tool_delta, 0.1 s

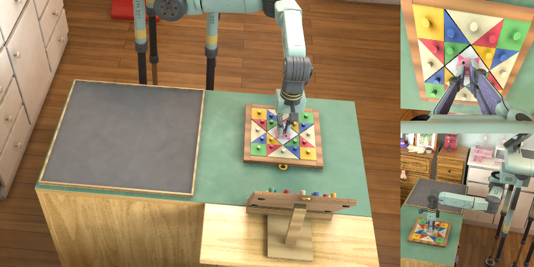R 295 1241 1128, 0 100 0, -100 0 -4, 10. Base. Camera 2022, 2 75 66, 100 -3 0

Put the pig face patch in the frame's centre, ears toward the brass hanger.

R500500500500500500515 B500500500
